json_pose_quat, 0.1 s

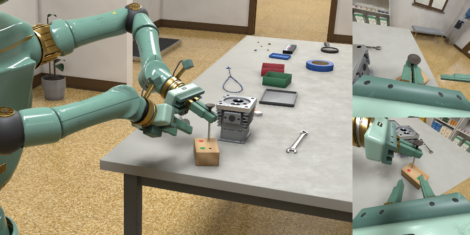R 596 206 912, 34 79 -52, 93 -17 34, 41. L 642 294 930, 93 -14 -35, -15 -99 0, 5. Camera 1238 -1039 1437, -44 84 -33, 88 47 3
{"right": {"position": [0.596, 0.206, 0.912], "rotation": [0.184, -0.615, -0.616, -0.456], "gripper": 0.041}, "left": {"position": [0.642, 0.294, 0.930], "rotation": [0.044, 0.819, -0.062, 0.569], "gripper": 0.005}}

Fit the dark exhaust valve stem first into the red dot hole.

{"left": {"position": [0.642, 0.293, 0.927], "rotation": [0.046, 0.822, -0.060, 0.565], "gripper": 0.000}}
